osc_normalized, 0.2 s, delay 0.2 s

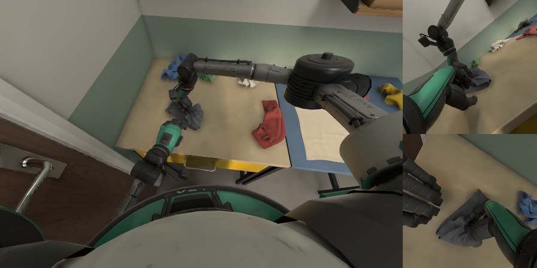R 484 -8 825, -23 -38 -90, 47 76 -44, 4, tips 16 39 123, 21 56 125, 4 58 125, -13 53 122, -28 54 109. L 373 29 835, 52 -26 -82, -74 36 -58, 26, tips 15 -26 125, 21 -67 125, 4 -67 125, -13 -68 122, -28 -70 109. Base. Head -8 57. Camera 103 -9 1321, 46 -7 -88, -13 -99 1

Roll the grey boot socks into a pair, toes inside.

[-0.020, -0.041, -0.008, -0.122, 0.071, 0.040, 1.00, 0.000, 0.000, 0.000, 0.000, 0.000, 0.000, 0.000, 0.000, 0.000, 0.000, 0.000, 0.000, 0.000, -0.007, 0.000, 0.000, 0.000, 0.000, 0.000, 0.000, 0.000, 0.46, 0.000, 0.000, 0.000, 0.000, 0.000, 0.000, 0.000, 0.000, 0.000, 0.000, 0.000, 0.000, 0.000, 0.000, 0.000, 0.000, 0.000, 0.000, 0.000, 0.000]
